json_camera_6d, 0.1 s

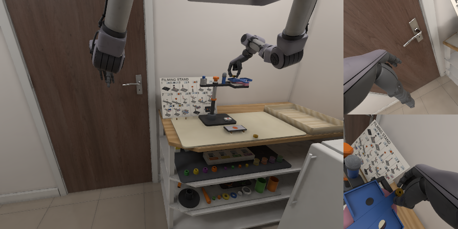R 421 -265 1079, 1 92 39, -61 -30 73, 28, tips 15 25 125, 22 68 126, 5 69 125, -11 40 66, -27 38 59. L -369 -187 958, -1 92 38, 19 38 -91, 96, tips 15 12 123, 26 -105 124, 5 -106 125, -16 -106 122, -40 -102 103. Base. Camera 471, 1 -92 -38
{"right": {"position": [0.421, -0.265, 1.079], "rotation": [-0.793, 0.240, -0.560, -0.609, -0.303, 0.733], "gripper": 0.028, "thumb": [0.015, 0.025, 0.125], "index": [0.022, 0.068, 0.126], "middle": [0.005, 0.069, 0.125], "ring": [-0.011, 0.040, 0.066], "little": [-0.027, 0.038, 0.059]}, "left": {"position": [-0.369, -0.187, 0.958], "rotation": [0.981, -0.067, 0.180, 0.191, 0.379, -0.905], "gripper": 0.096, "thumb": [0.015, 0.012, 0.123], "index": [0.026, -0.105, 0.124], "middle": [0.005, -0.106, 0.125], "ring": [-0.016, -0.106, 0.122], "little": [-0.040, -0.102, 0.103]}, "base": [0.000, 0.000, 0.000]}

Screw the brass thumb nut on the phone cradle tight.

{"right": {"position": [0.421, -0.266, 1.079], "rotation": [-0.422, 0.349, -0.836, -0.906, -0.163, 0.390], "gripper": 0.028, "thumb": [0.015, 0.025, 0.125], "index": [0.022, 0.068, 0.126], "middle": [0.005, 0.068, 0.125], "ring": [-0.012, 0.040, 0.066], "little": [-0.027, 0.038, 0.059]}, "left": {"position": [-0.369, -0.188, 0.958], "rotation": [0.981, -0.066, 0.180, 0.191, 0.379, -0.905], "gripper": 0.096, "thumb": [0.015, 0.012, 0.123], "index": [0.026, -0.105, 0.124], "middle": [0.005, -0.106, 0.125], "ring": [-0.016, -0.106, 0.122], "little": [-0.040, -0.102, 0.103]}, "base": [0.000, 0.000, 0.000]}
